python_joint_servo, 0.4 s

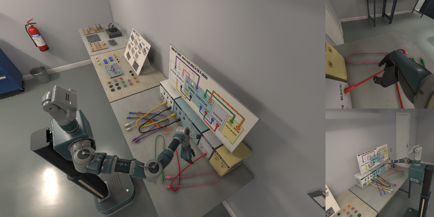R joints 75 36 -82 65 -133 107 -9, 650 -346 957, 43 -25 -87, -68 -72 -13, 21, tips 15 22 124, 15 72 126, 7 44 74, -10 40 66, -22 39 59. Torso joints 741. Base. Camera 259 -613 1979, 31 57 -76, 88 -47 1
arm.servo_j([1.317, 0.626, -1.439, 1.140, -2.322, 1.861, -0.158])
arm.gripper.move(0.021)
arm.move_thumb(0.015, 0.022, 0.124)
arm.move_index(0.015, 0.072, 0.126)
arm.move_middle(0.007, 0.044, 0.074)
arm.move_ring(-0.010, 0.040, 0.066)
arm.move_little(-0.022, 0.039, 0.059)
torso.move(0.741)
base.move(0.000, 0.000, 0.000)

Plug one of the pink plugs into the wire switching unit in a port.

arm.servo_j([1.397, 0.581, -1.577, 1.044, -2.044, 2.009, 0.216])
arm.move_index(0.015, 0.072, 0.125)
arm.move_little(-0.021, 0.039, 0.060)
